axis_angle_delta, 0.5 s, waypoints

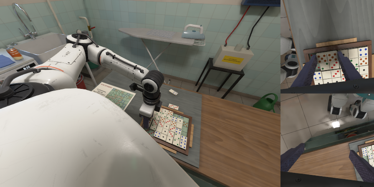R 322 -188 271, 0 0 -100, 0 100 0, 128. L 333 234 55, 0 0 -100, 91 42 0, 58. Base. Head 49 46. Camera 123 60 534, 46 52 -72, 75 -66 0

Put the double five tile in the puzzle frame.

right position: 0.0 0.0 0.0
left position: 0.3 -0.3 -1.1; rotation: 0.44 -0.89 -0.12 3.6; gripper: 5.4
base: 0.0 0.0 0.0
head: -0.1 0.0
